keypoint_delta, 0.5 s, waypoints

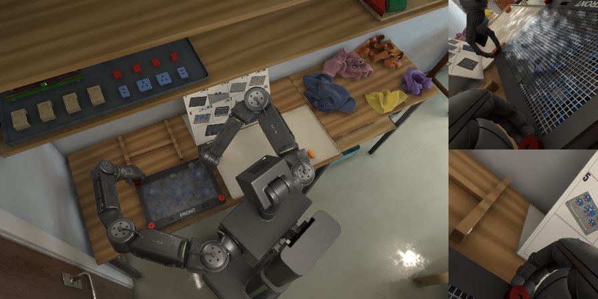R -44 1312 655, 0 100 0, -23 0 97, 18, tips 13 24 104, 20 53 105, 5 56 105, -9 35 48, -18 35 44. L -326 1312 532, 1 100 0, -90 1 -43, 19, tips 13 -23 104, 20 -55 105, 5 -55 105, -8 -36 48, -18 -35 43. Base. Camera 1362, 4 88 47, 100 -4 0

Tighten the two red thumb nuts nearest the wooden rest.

R500497500507499496495499503t500497500i500503500m500503500r500499501l500500500 L500496501499500489502501507t500503500i500497500m500497500r500500499l501501500 B500500500
